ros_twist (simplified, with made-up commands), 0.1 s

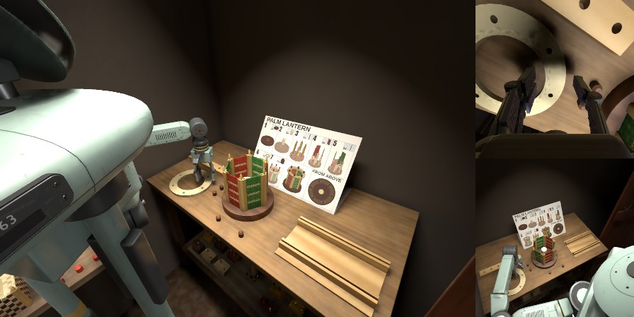R 688 -32 47, 0 1 -100, -2 -100 -1, 58. Base. Camera -72 -377 631, 83 21 -52, 20 -98 -7

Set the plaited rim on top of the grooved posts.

twist: {linear: {x: -0.001, y: 0.005, z: -0.067}, angular: {x: 0.00, y: 0.01, z: 0.08}}
gripper: {position: 0.058}
cmd_vel: {linear: {x: 0.000, y: 0.000}, angular: {z: 0.00}}
